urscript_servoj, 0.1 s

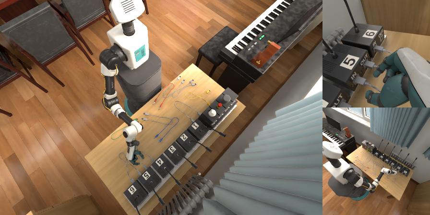R joints 10 29 99 -6 -65 107, 542 -459 97, 68 15 -71, 14 -99 -7, 16, tips 15 25 124, 15 69 125, 6 43 74, -10 40 65, -21 40 59. Torso joints 325. Base. Camera 660 -373 1199, -25 24 -94, 70 72 0
servoj([0.1707, 0.5002, 1.7254, -0.0986, -1.1372, 1.8624])
rq_move(211)
set_thumb([0.015, 0.025, 0.124])
set_index([0.015, 0.069, 0.125])
set_middle([0.006, 0.043, 0.074])
set_ring([-0.010, 0.040, 0.065])
set_little([-0.021, 0.040, 0.059])
set_torso([0.325])
set_base([0.000, 0.000, 0.0000])

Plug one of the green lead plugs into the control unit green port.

servoj([0.1491, 0.5243, 1.7366, -0.0584, -1.0987, 1.8355])
rq_move(212)
set_thumb([0.015, 0.025, 0.125])
set_ring([-0.010, 0.040, 0.066])
set_little([-0.021, 0.039, 0.060])
set_base([0.000, 0.000, 0.0002])
